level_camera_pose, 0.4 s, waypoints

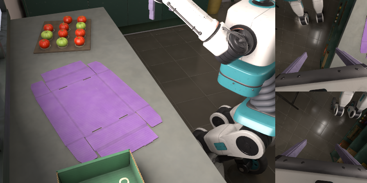R 435 523 1512, 0 100 0, -70 0 -71, 128. L 113 492 1183, 0 100 0, -70 0 -71, 128. Base. Camera 673, 0 63 77, 100 0 0
R609631628500600500430500429128 L528623546500600500430500429128 B500500500

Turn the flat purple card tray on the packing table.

B568500499
